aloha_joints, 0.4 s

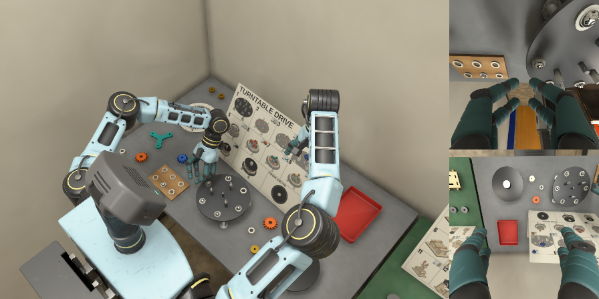R joints 124 16 -112 58 -57 98 128, 554 -119 379, 0 0 -100, 0 100 0, 112, tips 19 -66 131, 19 66 131, -19 66 131, -19 -66 131. L joints 94 39 -116 81 118 -93 128, 417 221 105, -54 -3 -84, 3 -100 1, 14, tips 19 15 131, 19 -15 131, -19 -15 131, -19 15 131. Torso joints 674. Base. Camera -69 -455 1310, 42 45 -79, 70 -71 -4
[1.634, 0.677, -2.016, 1.417, 2.068, -1.615, 2.235, 0.13, 0.019, 0.015, 0.131, 0.019, -0.015, 0.131, -0.019, -0.015, 0.131, -0.019, 0.015, 0.131, 2.158, 0.276, -1.949, 1.012, -0.993, 1.711, 2.240, 1.00, 0.019, -0.066, 0.131, 0.019, 0.066, 0.131, -0.019, 0.066, 0.131, -0.019, -0.066, 0.131, 0.674, 0.000, 0.000, 0.000]

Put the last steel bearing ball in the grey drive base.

[1.779, 0.864, -2.112, 1.872, 1.674, -1.556, 1.785, 0.12, 0.019, 0.015, 0.131, 0.019, -0.015, 0.131, -0.019, -0.015, 0.131, -0.019, 0.015, 0.131, 2.158, 0.273, -1.949, 1.005, -0.993, 1.715, 2.236, 1.00, 0.019, -0.066, 0.131, 0.019, 0.066, 0.131, -0.019, 0.066, 0.131, -0.019, -0.066, 0.131, 0.672, 0.000, 0.000, 0.000]
